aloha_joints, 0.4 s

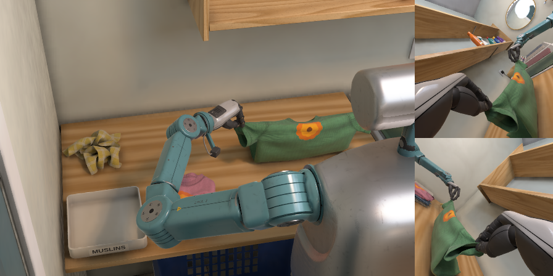R joints 33 48 -20 97 108 -46 -53, 545 -210 183, 37 53 -76, 42 63 65, 0, tips 14 40 124, 22 48 125, 3 48 126. L joints 38 53 -30 98 114 -39 -54, 546 200 184, 36 -53 -76, -42 64 -64, 0, tips 12 -47 123, 21 -45 124, 3 -50 126. Torso joints 330. Base. Camera -731 571 1234, 75 -16 -64, -20 -98 1
[0.669, 0.921, -0.529, 1.707, 1.984, -0.685, -0.950, 0.00, 0.012, -0.047, 0.123, 0.021, -0.045, 0.124, 0.003, -0.050, 0.126, 0.575, 0.835, -0.345, 1.698, 1.877, -0.805, -0.926, 0.00, 0.014, 0.040, 0.124, 0.022, 0.048, 0.125, 0.003, 0.048, 0.126, 0.330, 0.000, 0.000, 0.000]

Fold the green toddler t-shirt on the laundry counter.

[0.572, 1.001, -0.547, 1.812, 1.972, -0.688, -0.959, 0.00, 0.019, -0.076, 0.107, 0.019, -0.026, 0.114, 0.005, -0.037, 0.119, 0.463, 0.904, -0.342, 1.794, 1.873, -0.830, -0.936, 0.00, 0.019, 0.073, 0.108, 0.018, 0.026, 0.113, 0.006, 0.035, 0.118, 0.331, 0.000, 0.000, 0.000]
